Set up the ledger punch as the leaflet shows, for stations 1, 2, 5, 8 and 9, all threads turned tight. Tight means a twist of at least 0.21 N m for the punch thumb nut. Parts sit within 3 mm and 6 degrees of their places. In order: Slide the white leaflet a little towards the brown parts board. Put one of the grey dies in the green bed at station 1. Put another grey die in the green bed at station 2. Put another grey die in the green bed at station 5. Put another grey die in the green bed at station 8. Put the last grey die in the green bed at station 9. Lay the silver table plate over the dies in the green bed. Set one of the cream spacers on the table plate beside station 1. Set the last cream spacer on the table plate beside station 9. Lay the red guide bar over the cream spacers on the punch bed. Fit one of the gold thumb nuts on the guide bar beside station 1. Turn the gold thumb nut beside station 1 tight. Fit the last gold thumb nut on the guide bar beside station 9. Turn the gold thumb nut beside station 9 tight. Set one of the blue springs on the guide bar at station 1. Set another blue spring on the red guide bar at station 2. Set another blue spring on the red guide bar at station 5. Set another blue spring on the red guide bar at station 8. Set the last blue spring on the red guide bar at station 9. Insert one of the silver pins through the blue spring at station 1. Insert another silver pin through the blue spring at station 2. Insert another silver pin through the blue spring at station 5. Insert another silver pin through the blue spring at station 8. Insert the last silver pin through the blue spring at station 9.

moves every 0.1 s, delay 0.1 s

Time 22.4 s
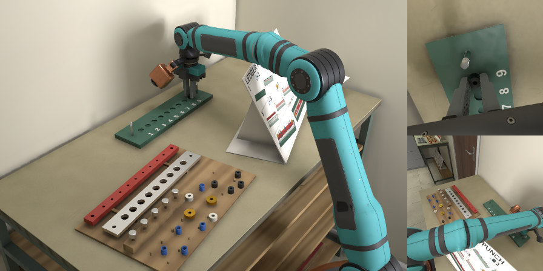C533 R490711640500600500582500442017

R501501499
hold
R501501498
hold
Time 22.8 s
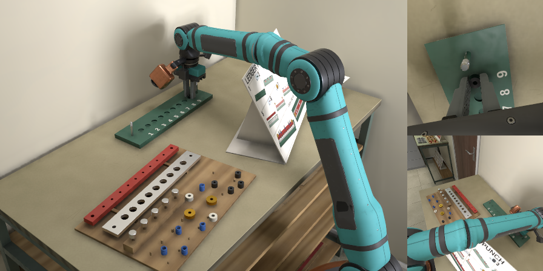C533 R490712641500600500582500442017

R500500499
hold
hold
R500500499500500500513
hold
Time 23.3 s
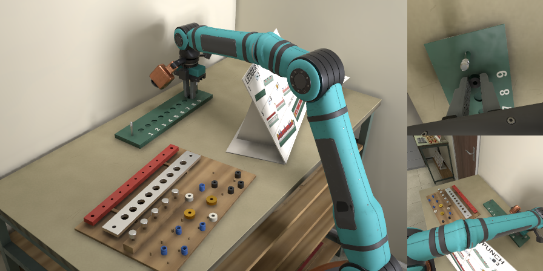C533 R490712640500600500582500442017

hold
hold
R500494499
R500486499
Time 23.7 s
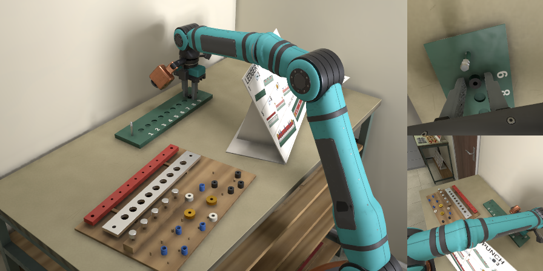C533 R490712641500600500582500442030

R502472493
R506457483
R510447469
R515444455
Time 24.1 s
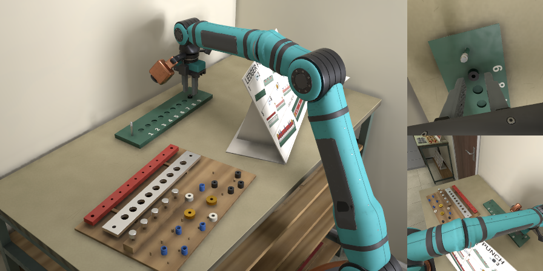C533 R490705639500600500582500442030

R518448445
R520452438
R521456435
R522460433
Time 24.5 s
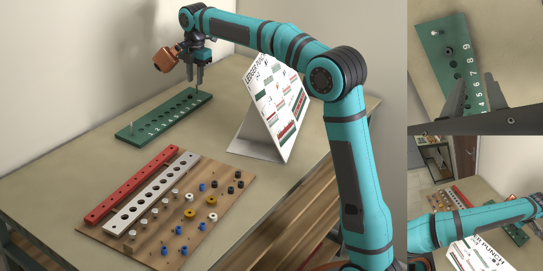C533 R496687622500600500582500442030

R522464432
R523467430
R523470429
R524474427
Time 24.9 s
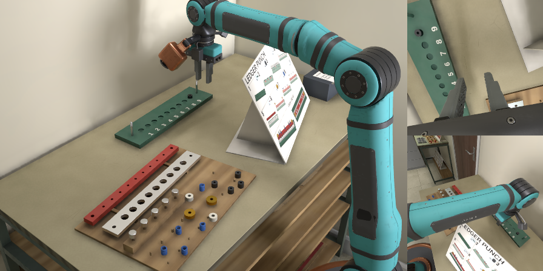C533 R503674599500600501582500442030

R525479426
R525484426
R525490425
R525497425
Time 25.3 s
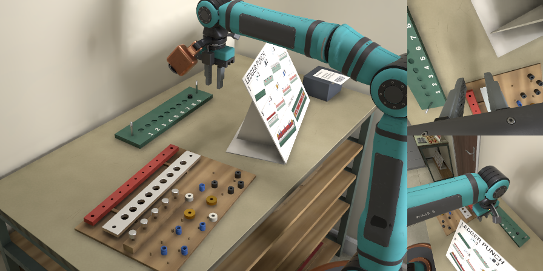C533 R512667574500600501582500442030

R525507425
R525517427
R523530433
R520543440
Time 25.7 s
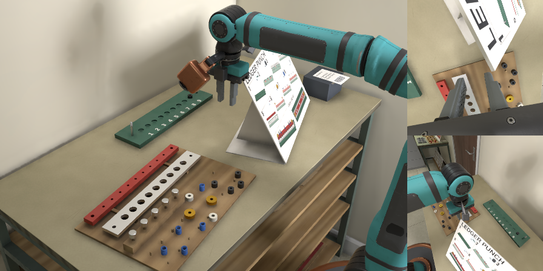C533 R520668548500600501582500442030

R516556451
R512565463
R509565475
R505560485
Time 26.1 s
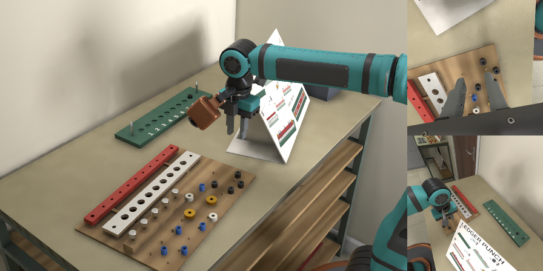C533 R526685530500600501582500442030

R504548491
R502535496
R502521498
R501509499
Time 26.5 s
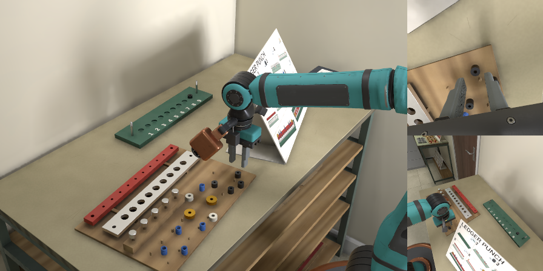C533 R528704526500600500582500442030

hold
hold
hold
R500499500500499500500
R501502500
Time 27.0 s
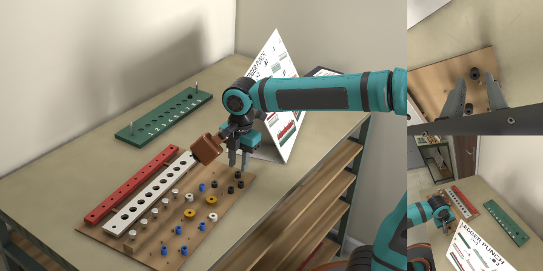C533 R528707526500600500582500442030

R501507500
R501512499
R501513499
R501512499
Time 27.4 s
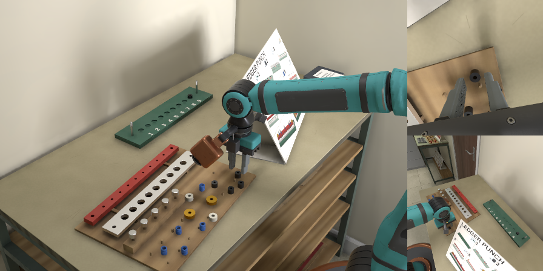C533 R528710526500600500582500443030

R501508500
R500505500
hold
R500501499500500500470
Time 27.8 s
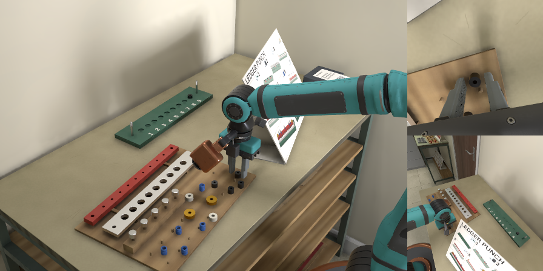C533 R528713526500600500582500443030

R501500499
hold
hold
R501496500
R501489500
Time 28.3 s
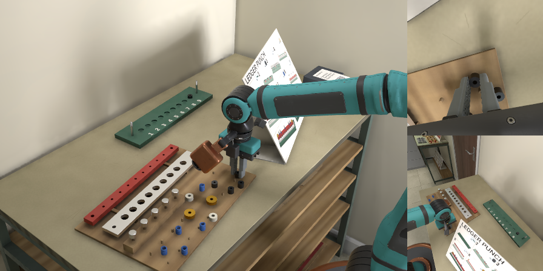C533 R528713526500600500582500443016

R500473501
R500453502
R497435508
R495425515
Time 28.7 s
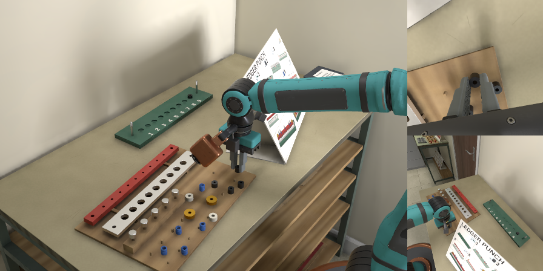C533 R528706526500600500582500443016

R490425526
R485430538
R480441551
R476454563
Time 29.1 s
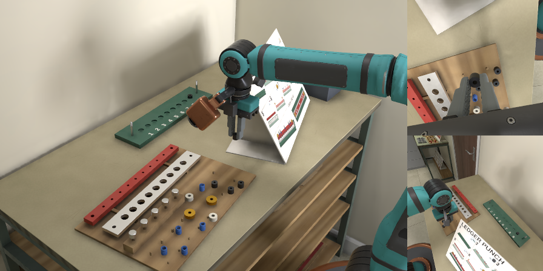C533 R525680534500600500582500443016

R473469571
R471483576
R470496578
R470506579
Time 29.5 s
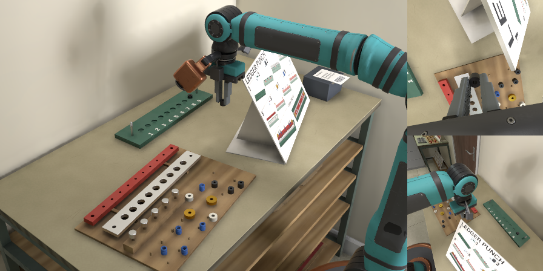C533 R515668556500600499582499443016

R471514578
R471520577
R471526575
R472530574
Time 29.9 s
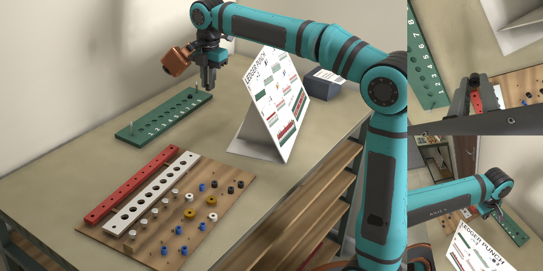C533 R505671583500600499582499443016

R472535572
R473539571
R474544567
R475548565
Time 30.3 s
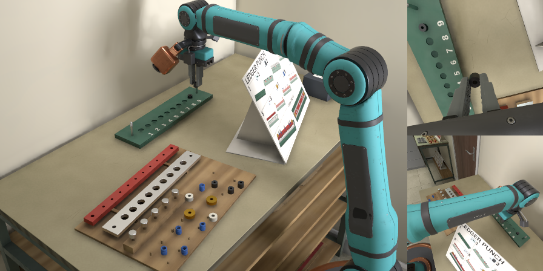C533 R495682608500600499582499443016

R478549556
R482549547
R488543532
R493533519
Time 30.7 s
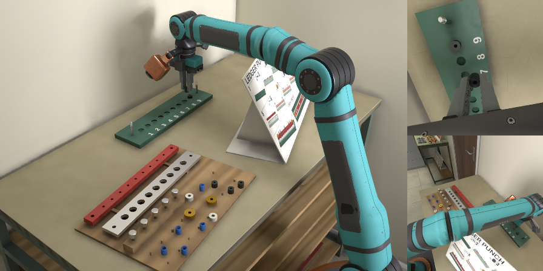C533 R487699628501600499582499443016

R497521508
R499510503
hold
hold
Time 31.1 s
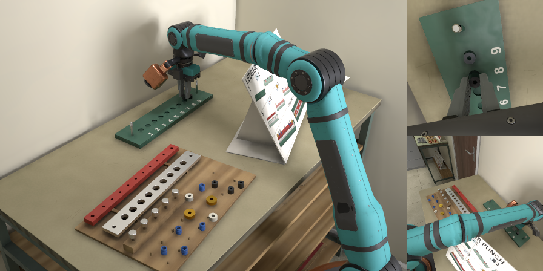C533 R485708634500600500582500443016

hold
R500501498
R500504498
R500506498
R501505499
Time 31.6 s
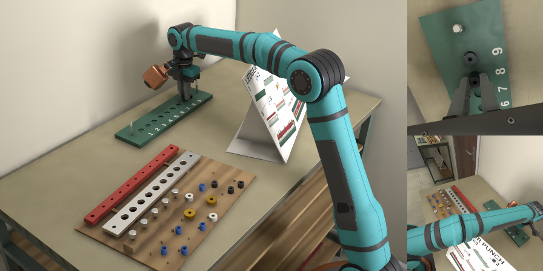C533 R485709634500600500582500443016

hold
R501500498
R500499497
R498499498
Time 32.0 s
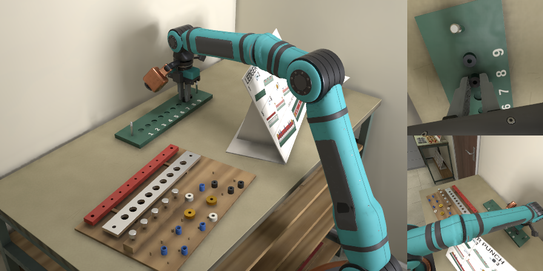C533 R485711634500600500582500443016

hold
R499499501
R500500500
R501501499
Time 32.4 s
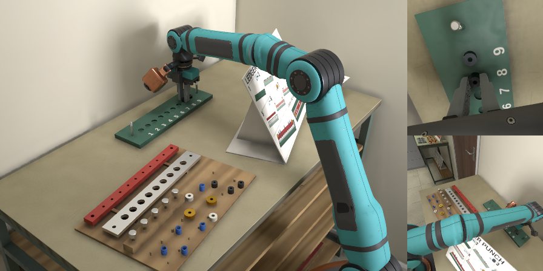C533 R484711633500600500582500443016

hold
R501501499
R501500499
hold
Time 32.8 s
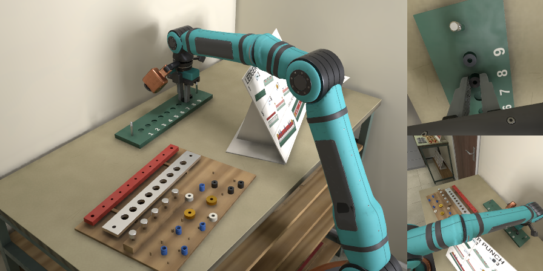C533 R485712633500600500582500443016

hold
R500499499
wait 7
R500499499500500500514
hold
hold
R501498499
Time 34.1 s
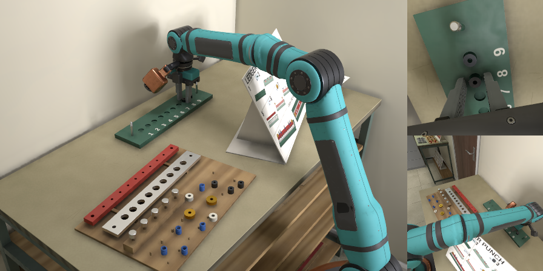C533 R484712633500600500582500443030

R501496499
R501490499
R501481496
R504469485
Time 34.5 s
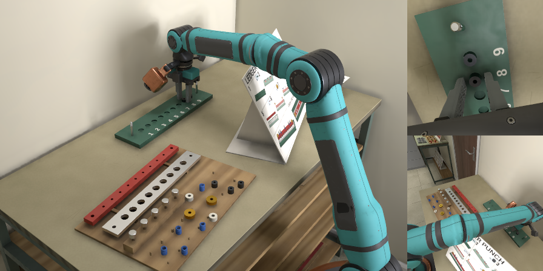C533 R485710633500600500582500443030

R507461470
R511462450
R514468436
R515477427
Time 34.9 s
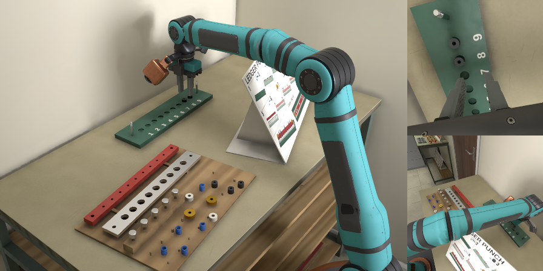C533 R487699622500600500582500443030

R516482425
R516487424
R517490423
R517492422
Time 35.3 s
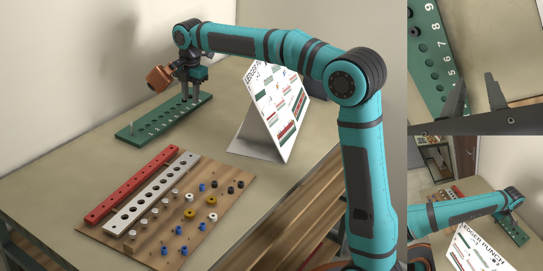C533 R493693597500600500582500443030

R517494422
R517497422
R517499423
R517502423
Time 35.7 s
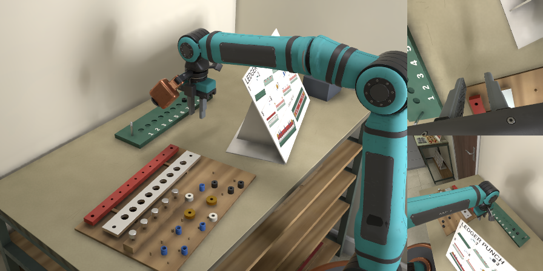C533 R498691570500600501582500443030

R517504423
R517507423
R517510424
R517514426
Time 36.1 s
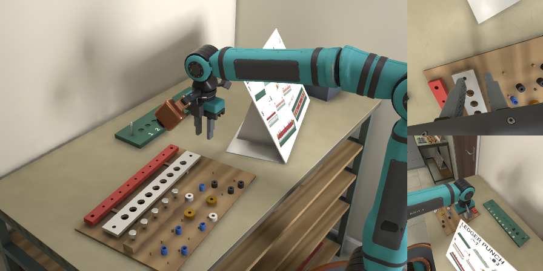C533 R504693544500600501582500443030

R516518430
R514523440
R511525453
R506524471
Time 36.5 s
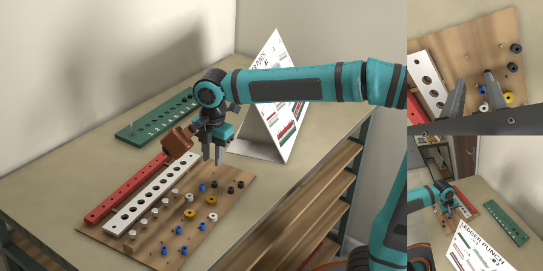C533 R510700521501600501582500443030

R503519485
R501511494
R501505498
hold
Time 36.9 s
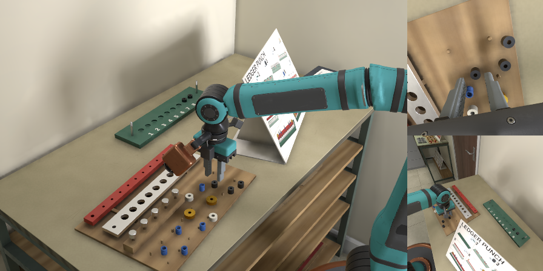C533 R510707515501600500582500443030

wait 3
R501499500
hold
R502499500
hold
hold
R501499500
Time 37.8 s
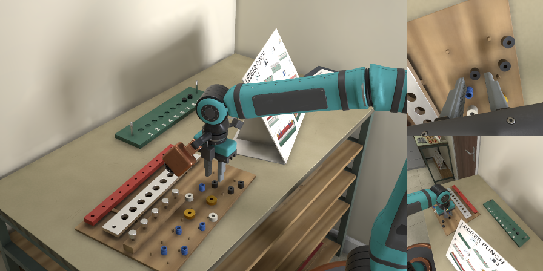C533 R511707515500600500582500443030

hold
R500503500
R500508500
R501512500
R501513500
R501511500
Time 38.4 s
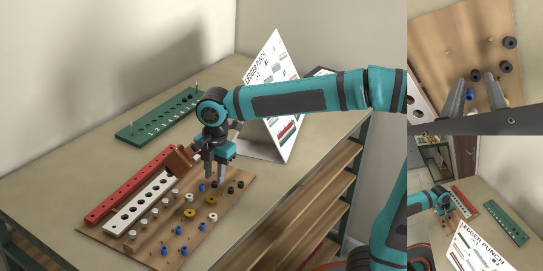C533 R511709515501600500582499443030

R501508499
R501505500
R501502500500500501470
hold
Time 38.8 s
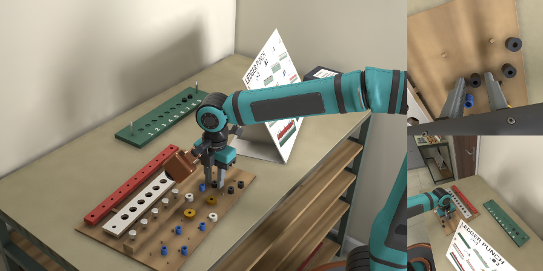C533 R511713515501600500582499443030

hold
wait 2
R501494499
R501487499
R498475507
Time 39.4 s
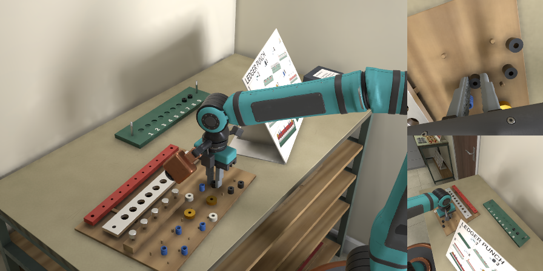C533 R511713515500600500582500443017

R493464519
R486460536
R479464551
R475472563
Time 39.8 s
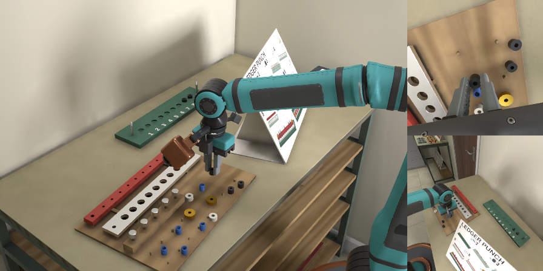C533 R508703520499600499582500443017

R473480569
R472486571
R472490572
R471493573
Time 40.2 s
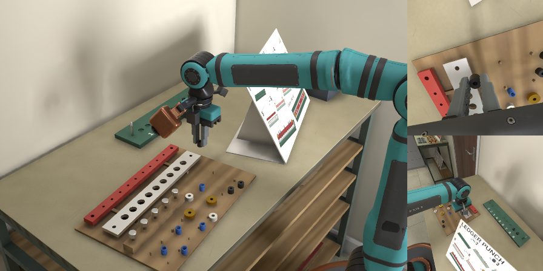C533 R499695543500600499582500443017

R471496573
R471499572
R472502572
R472505572
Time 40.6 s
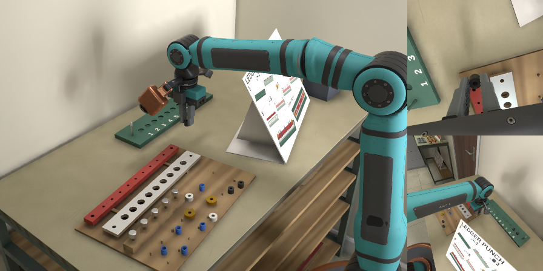C533 R489693568500600499582500443017

R472508572
R472513570
R472518568
R476523560
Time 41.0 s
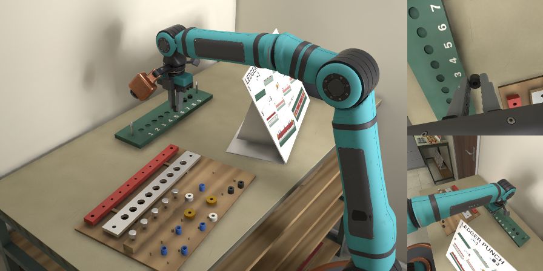C533 R479695593500600499582500443017

R481527549
R487526532
R493522517
R497515507
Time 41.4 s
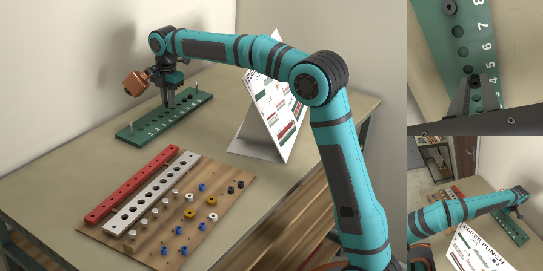C533 R471704611500600499582499443017

hold
hold
hold
hold
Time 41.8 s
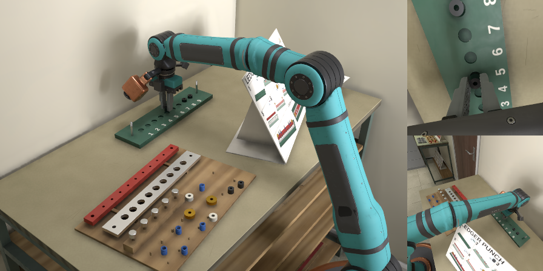C533 R470709613500600500582500443017

hold
hold
R500498499
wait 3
R501501499
R501504499
R502506500
R502505500
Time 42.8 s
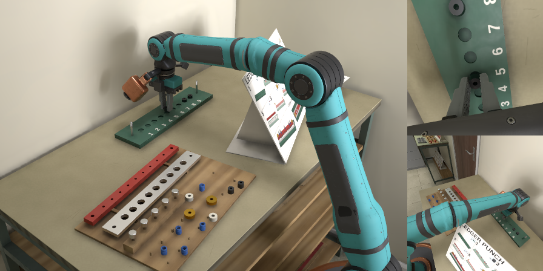C533 R470709613500600500582500443017

hold
R501500498
R500500498
R499500498
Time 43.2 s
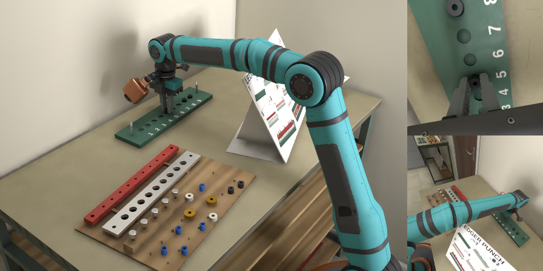C533 R471711613500600500582500443017

R499500499
R499500500
hold
R501500500
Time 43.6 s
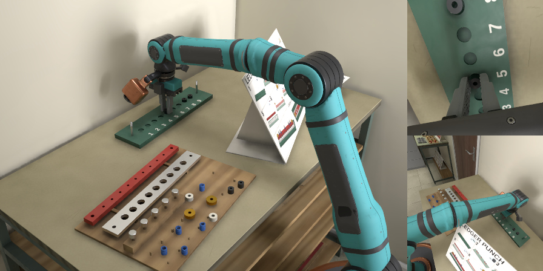C533 R470711613500600500582500443017

R501501500
hold
R501500499
hold
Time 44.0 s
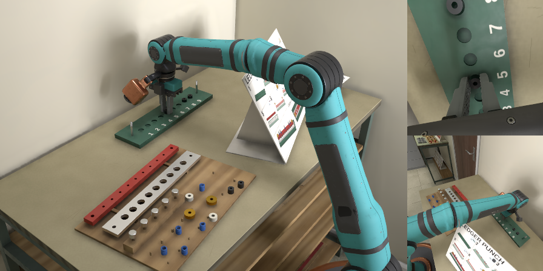C533 R470712613500600500582500443017

R501499499
hold
hold
R501499499500500500513
hold
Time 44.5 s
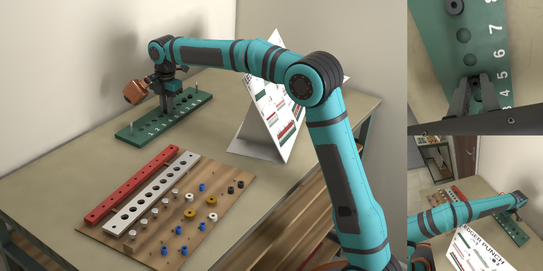C533 R470712613500600500582500443019

hold
hold
R500494500
R500486500
R503471496500501500500
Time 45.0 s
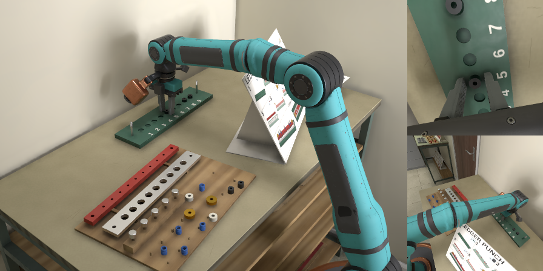C533 R470711613500600500582500443030

R507454489501503500500
R514443476501507500500
R523442462500512500500
R531450448500516500500
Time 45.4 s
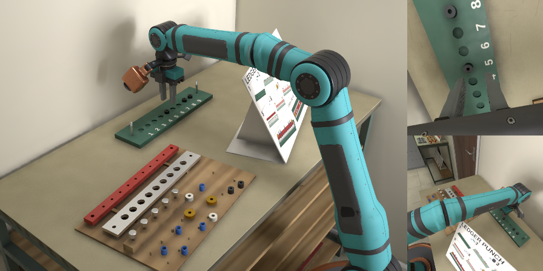C533 R473697608500600500579500439030

R536459439500519500500
R539469434500522500500
R541476432499523500500
R542483431499524500500
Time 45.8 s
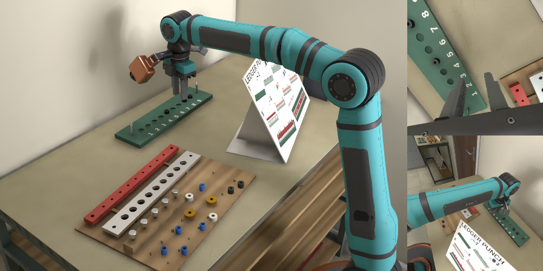C533 R485683588500600501563501422030

R542488430499525500500
R542493429500526500500
R542498429500526500500
R543503429500525500500
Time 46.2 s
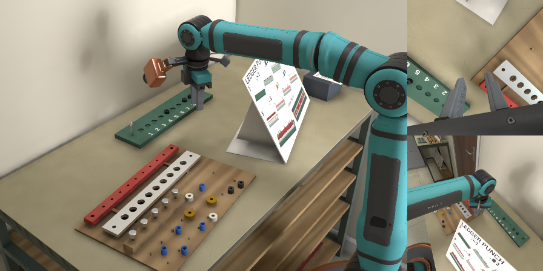C533 R500679564500600501537501407030

R543507430499525500500
R542513430499524500500
R541518431499523500500
R539527434500520500500
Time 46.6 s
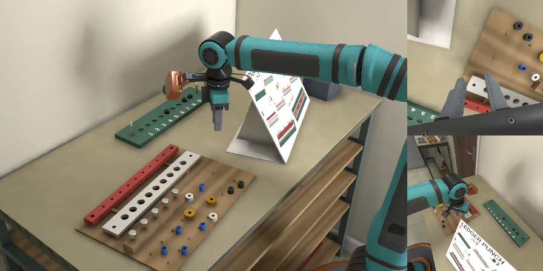C533 R514683540500600500507501400030

R537535439500518500500
R532542449499515500500
R524545462499511500500
R515541476
